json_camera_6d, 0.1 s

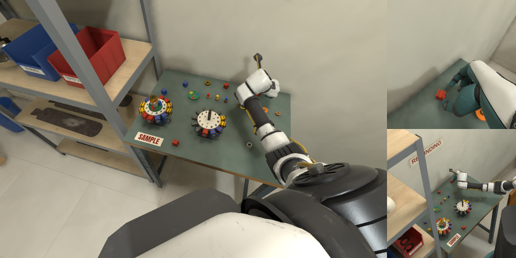R 330 -187 843, -7 6 100, 99 -10 8, 18, tips 15 24 125, 15 70 125, 6 44 74, -10 40 66, -22 39 60. Base. Head -25 55. Camera 1454, 1 -55 -84
{"arm": {"position": [0.330, -0.187, 0.843], "rotation": [-0.100, -0.994, 0.053, 0.992, -0.096, 0.076], "gripper": 0.018, "thumb": [0.015, 0.024, 0.125], "index": [0.015, 0.070, 0.125], "middle": [0.006, 0.044, 0.074], "ring": [-0.010, 0.040, 0.066], "little": [-0.022, 0.039, 0.060]}, "base": [0.000, 0.000, 0.000], "head": [-0.431, 0.965]}

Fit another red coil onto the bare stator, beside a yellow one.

{"arm": {"position": [0.330, -0.188, 0.848], "rotation": [-0.103, -0.993, 0.053, 0.992, -0.099, 0.079], "gripper": 0.018, "thumb": [0.014, 0.024, 0.124], "index": [0.015, 0.070, 0.126], "middle": [0.007, 0.044, 0.074], "ring": [-0.010, 0.040, 0.066], "little": [-0.021, 0.039, 0.060]}, "base": [0.000, 0.000, 0.000], "head": [-0.430, 0.965]}
